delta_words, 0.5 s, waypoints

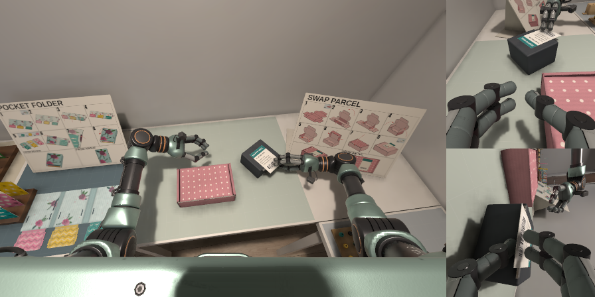R 222 668 373, -96 24 15, -24 -97 4, 6, tips 0 -12 145, 12 11 147, -12 12 147. L -75 618 408, 85 50 19, 14 14 -98, 10, tips 0 14 146, 12 -13 146, -12 -13 147. Base. Head 0 56. Camera 1545, 0 83 56, 100 0 0

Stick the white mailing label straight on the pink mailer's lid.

R right 0 tipaway 0 close 6t500506498i500494498m500493498 L right 0t500501501i500500500m500500500 B500500500
